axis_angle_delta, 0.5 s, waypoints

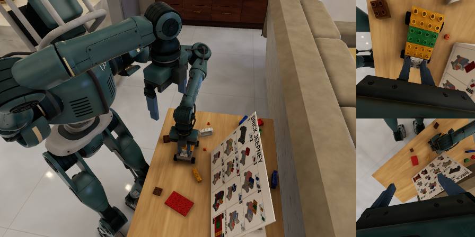R 416 15 506, 0 0 -100, 0 100 0, 110. L 346 182 73, 0 0 -100, 93 36 0, 25. Base. Camera 723 -373 929, -42 58 -70, 83 56 -3

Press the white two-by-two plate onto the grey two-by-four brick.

right position: 0.0 0.0 0.0
left position: -0.1 0.3 -1.5; rotation: 0.34 0.92 0.18 0.2; gripper: 0.0
base: 0.0 0.0 0.0
